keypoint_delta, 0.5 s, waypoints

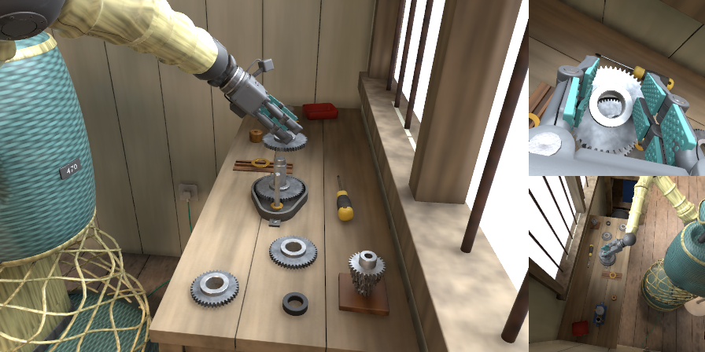R 52 353 867, 73 68 8, 11 0 -99, 49. Camera 521, 0 49 87, 100 0 0

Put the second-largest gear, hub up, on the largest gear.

R490516479506502479496501498
